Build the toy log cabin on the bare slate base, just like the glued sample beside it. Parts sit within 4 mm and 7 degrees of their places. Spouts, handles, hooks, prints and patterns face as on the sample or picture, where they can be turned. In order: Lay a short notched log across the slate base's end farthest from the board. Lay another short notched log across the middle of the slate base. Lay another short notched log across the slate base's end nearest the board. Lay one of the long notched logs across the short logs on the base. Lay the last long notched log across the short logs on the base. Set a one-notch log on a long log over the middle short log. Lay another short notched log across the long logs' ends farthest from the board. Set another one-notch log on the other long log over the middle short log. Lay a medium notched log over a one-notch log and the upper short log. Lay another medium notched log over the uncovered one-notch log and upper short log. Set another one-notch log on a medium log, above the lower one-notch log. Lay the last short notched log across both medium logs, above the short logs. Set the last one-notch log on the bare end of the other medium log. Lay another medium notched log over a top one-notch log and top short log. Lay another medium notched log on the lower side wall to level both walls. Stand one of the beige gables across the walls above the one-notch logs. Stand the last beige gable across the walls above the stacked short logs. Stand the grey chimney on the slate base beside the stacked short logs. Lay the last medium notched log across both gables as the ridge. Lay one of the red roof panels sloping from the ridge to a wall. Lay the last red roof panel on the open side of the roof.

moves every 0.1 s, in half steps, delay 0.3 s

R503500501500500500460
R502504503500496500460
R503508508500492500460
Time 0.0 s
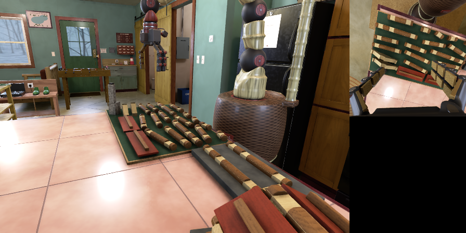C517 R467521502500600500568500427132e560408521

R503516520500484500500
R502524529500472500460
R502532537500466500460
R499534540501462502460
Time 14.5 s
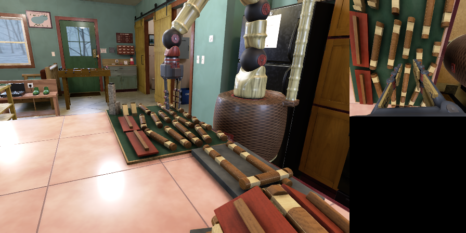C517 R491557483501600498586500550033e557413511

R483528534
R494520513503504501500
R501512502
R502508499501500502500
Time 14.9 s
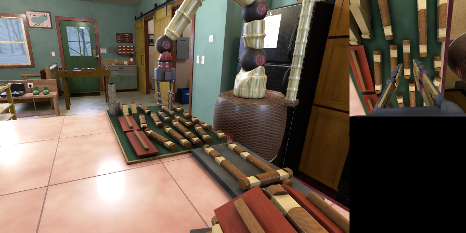C517 R483563499500600499594500535033e550416516

hold
hold
R503500501
hold
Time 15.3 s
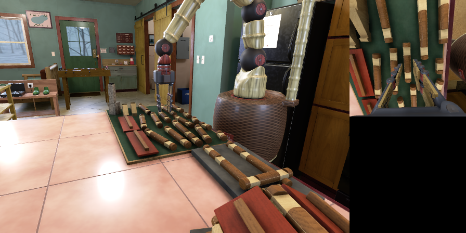C517 R483566499500600499594500534033e548418516

hold
hold
R503502498
R505502497
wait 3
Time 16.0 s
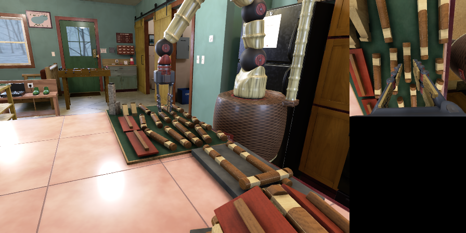C517 R483566499500600500594500534033e548418516

R503512501
R503524501
R500534500
R500536500500500500467
R503530501
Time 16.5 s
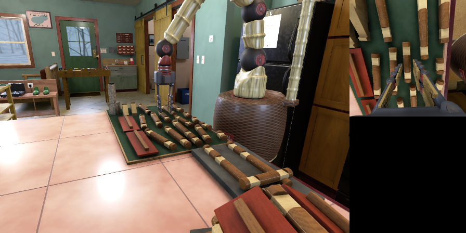C517 R483567499500600500594500534033e547418516

R503518501
hold
hold
hold
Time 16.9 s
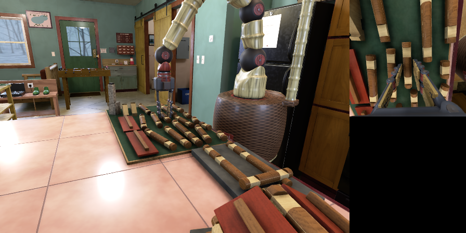C517 R482574499500600500594500534033e543421514

R503502501
hold
hold
R503488501
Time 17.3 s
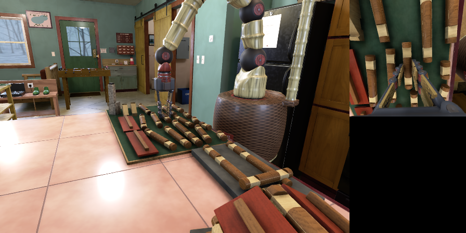C517 R483574499500600500594500534025e542422514

R507472496500502500500
R518456472500512500500
R533452447500522500500
R543458426500530500500
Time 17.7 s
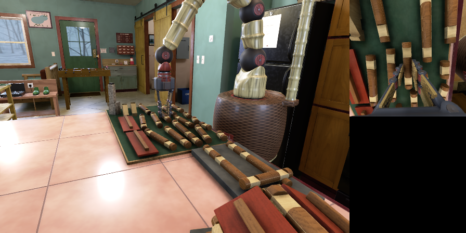C517 R483573499500600500594500534024e543421515

R549470415499534498500
R548478411499536498500
R548482411499538498500
R548486411497538499500
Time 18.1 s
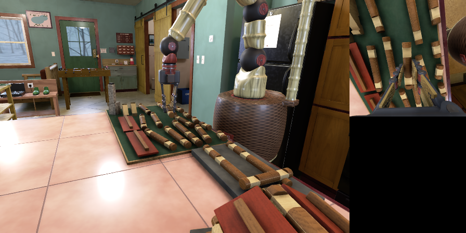C517 R490563487499600500599501517024e552416512

R549488413497538499500
R550490414497538499500
R549492413497538499500
R549494413497538499500
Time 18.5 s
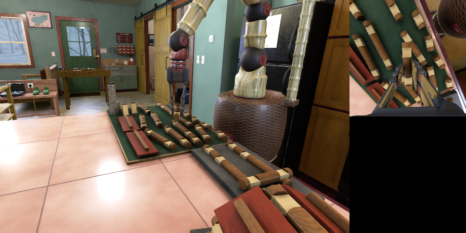C517 R500559467499600500599501490024e559414506

R548494411499538498500
R548496411499538498500
R549498413496538498500
R548500414496538498500
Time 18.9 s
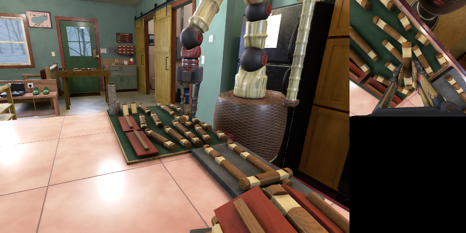C517 R510557449499600500593501463024e564414499

R548500414497538499500
R546502412497538499500
R548504414497538499500
R548506414499538498500
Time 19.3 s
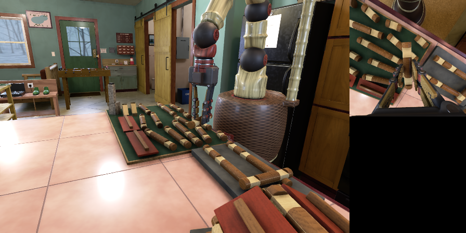C517 R521556430500600500579500439024e566415491

R546508412497536499500
R546514415497536499500
R544518419497536499500
R538524432497530499500
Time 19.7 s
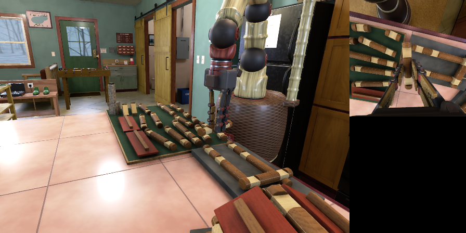C517 R531557411499600500559500419024e569418481

R529528449497522499500
R516526473497512499500
R505520492499506498500
R499514503
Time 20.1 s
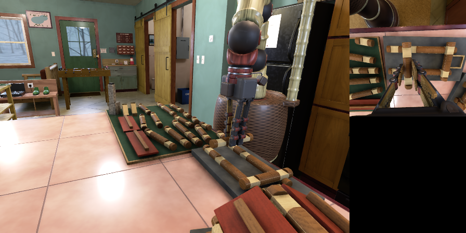C517 R540561394499600500539500408024e571424470

R499508503
hold
hold
hold
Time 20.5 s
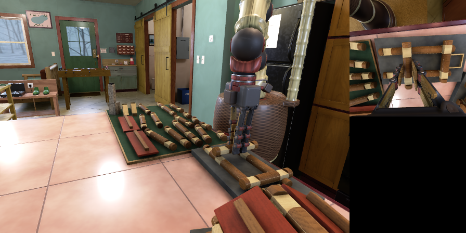C517 R541564392500600499535499406024e571427466

hold
hold
R497500507
hold
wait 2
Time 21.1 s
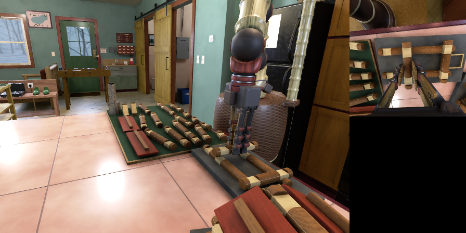C517 R541565392500600499535499406024e571427466

R500506504
R500514504498500501500
R500520504
R499522503
R499518503
